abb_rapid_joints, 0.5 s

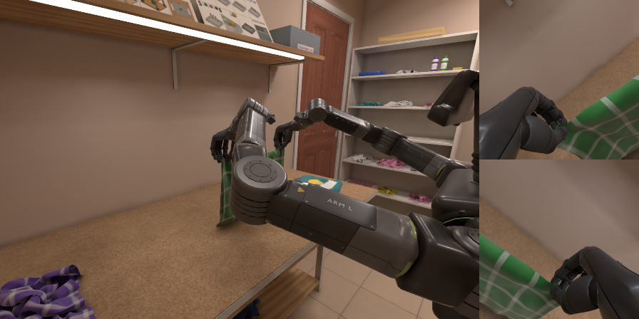R joints 115 31 -78 75 65 -73 41, 689 -161 269, 24 2 -97, 97 7 24, 0, tips 16 43 122, 21 56 125, 4 54 124, -12 51 122, -27 53 109. L joints 114 29 -77 74 63 -75 42, 690 144 269, 24 -2 -97, -97 6 -24, 0, tips 15 -43 122, 20 -57 125, 4 -55 124, -12 -50 122, -28 -53 109. Torso joints 184. Base. Camera 77 659 468, 71 -67 -24, -69 -73 0
T_ROB_R: MoveAbsJ [115.1,31.3,-78.4,75.0,65.4,-73.2,40.6], vmax, fine, tool0;
T_ROB_R: g_MoveTo 0.0;
T_ROB_R: Set_thumb [16.4,42.8,122.2];
T_ROB_R: Set_index [21.0,56.2,124.9];
T_ROB_R: Set_middle [3.9,54.2,123.8];
T_ROB_R: Set_ring [-12.4,51.3,122.0];
T_ROB_R: Set_little [-27.3,53.3,109.3];
T_ROB_L: MoveAbsJ [113.9,28.9,-76.6,74.5,63.0,-74.8,42.3], vmax, fine, tool0;
T_ROB_L: g_MoveTo 0.0;
T_ROB_L: Set_thumb [15.2,-43.4,122.5];
T_ROB_L: Set_index [20.5,-56.9,125.5];
T_ROB_L: Set_middle [4.2,-54.6,124.2];
T_ROB_L: Set_ring [-12.4,-50.5,121.9];
T_ROB_L: Set_little [-27.8,-53.1,109.2];
Set_torso [183.7];
Set_base [0.0,0.0,0.0];

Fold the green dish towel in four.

T_ROB_R: MoveAbsJ [117.0,27.2,-77.2,65.6,65.9,-71.3,35.4], vmax, fine, tool0;
T_ROB_R: Set_thumb [16.5,52.0,118.5];
T_ROB_R: Set_index [20.2,48.0,121.8];
T_ROB_R: Set_middle [4.0,53.5,123.4];
T_ROB_R: Set_ring [-12.4,51.7,122.0];
T_ROB_R: Set_little [-28.0,53.5,109.3];
T_ROB_L: MoveAbsJ [116.9,24.9,-77.0,65.2,64.2,-72.6,37.5], vmax, fine, tool0;
T_ROB_L: Set_thumb [16.6,-54.1,118.3];
T_ROB_L: Set_index [20.0,-47.7,122.2];
T_ROB_L: Set_middle [4.4,-51.8,123.0];
T_ROB_L: Set_ring [-12.4,-50.9,121.9];
T_ROB_L: Set_little [-27.5,-53.7,109.2];
Set_base [0.1,0.2,0.0];
